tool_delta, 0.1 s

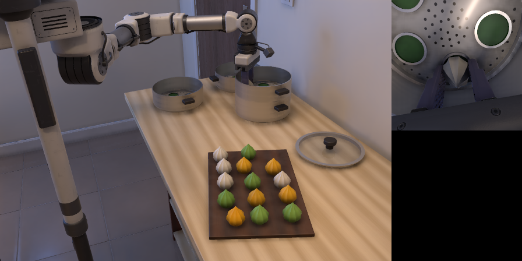R 149 555 1309, 1 100 0, -47 0 -88, 32. Base. Camera 644, -3 48 87, 100 6 0

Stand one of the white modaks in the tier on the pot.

R500500500500500500517 B500500500
